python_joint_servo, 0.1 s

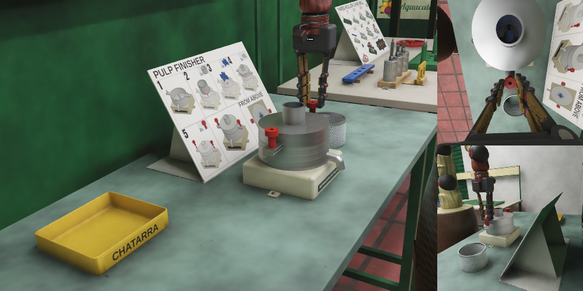R joints 39 7 30 99 -1 43 68, 432 -323 172, 0 -1 -100, 96 -27 0, 28. Torso joints 264. Base. Camera 311 825 510, 29 -88 -37, -96 -29 -5
arm.servo_j([0.674, 0.114, 0.528, 1.736, -0.014, 0.751, 1.179])
arm.gripper.move(0.028)
torso.move(0.264)
base.move(0.000, 0.000, 0.000)

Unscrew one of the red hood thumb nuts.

arm.servo_j([0.676, 0.118, 0.525, 1.733, -0.008, 0.763, 0.666])
arm.gripper.move(0.020)
